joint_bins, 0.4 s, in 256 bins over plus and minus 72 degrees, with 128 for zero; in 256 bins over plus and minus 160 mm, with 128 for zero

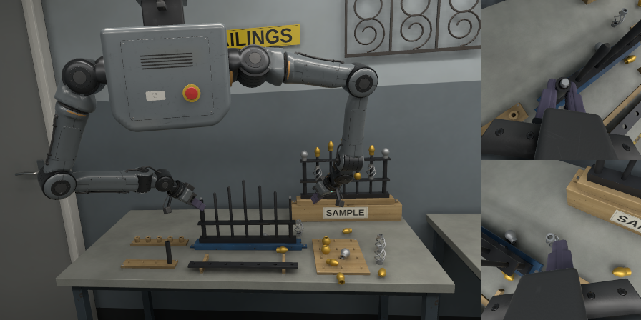R joints -25 84 -53 92 29 13 67, 281 -515 938, 66 29 -70, 41 -91 0, 0. L joints 1 29 -57 106 -13 -35 20, 319 -44 945, 37 -61 -70, -86 -52 0, 17. Torso joints 638. Base. Camera -1088 -66 1468, 97 -11 -24, -12 -99 -6

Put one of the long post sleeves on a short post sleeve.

128 128 128 128 128 128 128 109 128 128 128 126 129 129 127 79 128 128 128 128
